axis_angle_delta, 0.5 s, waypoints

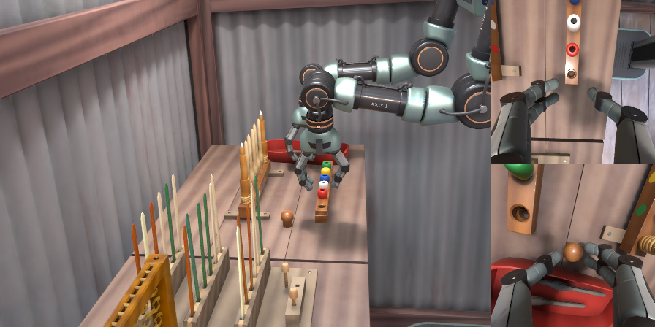R 508 -186 46, 14 11 -98, 94 28 17, 33, tips 0 -27 145, 12 24 147, -12 23 146. L 430 161 107, 0 -22 -98, -100 0 0, 41, tips 0 30 146, 12 -28 147, -12 -28 146. Base. Camera 346 1371 613, 20 -92 -35, -98 -19 -7

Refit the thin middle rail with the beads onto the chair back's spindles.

right position: -4.7 1.4 4.6; rotation: 0.35 0.53 -0.77 13.0; gripper: 4.1; thumb: 0.0 -0.4 0.0; index: 0.0 0.4 0.0; middle: 0.0 0.5 0.0
left position: 0.0 0.0 0.0; gripper: 4.1; thumb: 0.0 0.0 0.0; index: 0.0 0.0 0.0; middle: 0.0 0.0 0.0
base: 0.0 0.0 0.0
